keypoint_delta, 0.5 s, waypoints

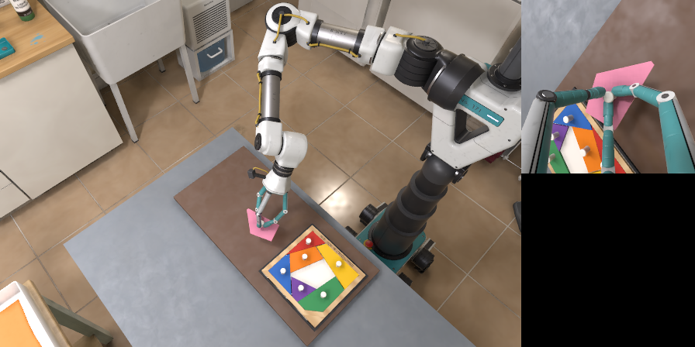R -2 1135 516, -29 87 -41, 50 50 70, 11, tips 0 -10 199, 10 6 199, -11 6 199. Base. Camera 1233, 0 85 53, 100 0 0

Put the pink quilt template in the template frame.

R571498418585510487555498479t500509497i485493495m514492495 B500500500
